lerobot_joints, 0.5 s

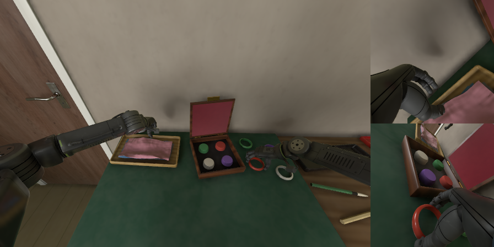R joints 70 68 -96 86 120 -37 -59, 511 -331 30, 1 2 -100, 57 82 2, 64, tips 12 1 105, 20 77 106, 5 78 105, -8 34 51, -17 34 47. L joints 73 42 -85 95 39 -57 61, 626 157 123, 14 -1 -99, -99 10 -14, 30, tips 13 -18 105, 20 -61 105, 5 -61 105, -8 -33 56, -18 -32 50. Torso joints 706. Base. Head 0 41. Camera 139 -1 605, 75 0 -66, 0 -100 0
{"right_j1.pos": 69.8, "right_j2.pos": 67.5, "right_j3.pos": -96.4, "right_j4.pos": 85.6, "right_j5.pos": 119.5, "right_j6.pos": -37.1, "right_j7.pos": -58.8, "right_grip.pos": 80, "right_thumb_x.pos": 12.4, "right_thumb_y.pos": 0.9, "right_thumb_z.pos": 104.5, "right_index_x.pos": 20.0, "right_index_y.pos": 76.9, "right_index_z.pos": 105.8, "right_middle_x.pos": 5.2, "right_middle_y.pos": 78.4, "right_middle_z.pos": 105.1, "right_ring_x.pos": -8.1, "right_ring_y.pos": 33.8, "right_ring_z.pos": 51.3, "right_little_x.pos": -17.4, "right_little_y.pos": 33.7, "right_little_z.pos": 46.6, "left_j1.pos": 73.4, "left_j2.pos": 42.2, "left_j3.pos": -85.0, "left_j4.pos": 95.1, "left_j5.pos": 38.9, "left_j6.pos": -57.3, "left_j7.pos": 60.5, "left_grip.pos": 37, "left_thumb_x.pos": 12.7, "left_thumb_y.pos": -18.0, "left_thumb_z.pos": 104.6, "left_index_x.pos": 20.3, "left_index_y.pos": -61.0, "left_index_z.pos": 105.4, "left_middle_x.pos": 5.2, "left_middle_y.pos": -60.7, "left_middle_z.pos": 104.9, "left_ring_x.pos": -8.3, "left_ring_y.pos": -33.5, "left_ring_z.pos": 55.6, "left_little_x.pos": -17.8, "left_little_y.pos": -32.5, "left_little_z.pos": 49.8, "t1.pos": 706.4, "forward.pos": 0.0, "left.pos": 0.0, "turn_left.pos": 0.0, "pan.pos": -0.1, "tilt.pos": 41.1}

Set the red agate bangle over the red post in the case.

{"right_j1.pos": 77.5, "right_j2.pos": 56.0, "right_j3.pos": -97.7, "right_j4.pos": 82.0, "right_j5.pos": 113.3, "right_j6.pos": -40.1, "right_j7.pos": -45.9, "right_grip.pos": 61, "right_thumb_x.pos": 12.6, "right_thumb_y.pos": 13.3, "right_thumb_z.pos": 104.7, "right_index_x.pos": 19.8, "right_index_y.pos": 70.9, "right_index_z.pos": 105.8, "right_middle_x.pos": 5.2, "right_middle_y.pos": 72.3, "right_middle_z.pos": 105.1, "right_ring_x.pos": -8.0, "right_ring_y.pos": 34.1, "right_ring_z.pos": 48.2, "right_little_x.pos": -17.6, "right_little_y.pos": 34.1, "right_little_z.pos": 43.5, "left_j1.pos": 73.4, "left_j2.pos": 42.2, "left_j3.pos": -85.0, "left_j4.pos": 95.1, "left_j5.pos": 38.9, "left_j6.pos": -57.2, "left_j7.pos": 60.5, "left_grip.pos": 37, "left_thumb_x.pos": 12.7, "left_thumb_y.pos": -18.1, "left_thumb_z.pos": 104.6, "left_index_x.pos": 20.3, "left_index_y.pos": -61.5, "left_index_z.pos": 105.2, "left_middle_x.pos": 5.2, "left_middle_y.pos": -60.6, "left_middle_z.pos": 104.9, "left_ring_x.pos": -8.3, "left_ring_y.pos": -33.4, "left_ring_z.pos": 55.6, "left_little_x.pos": -17.3, "left_little_y.pos": -32.7, "left_little_z.pos": 49.7, "t1.pos": 706.5, "forward.pos": -0.2, "left.pos": 0.2, "turn_left.pos": 0.0, "pan.pos": -0.1, "tilt.pos": 41.1}
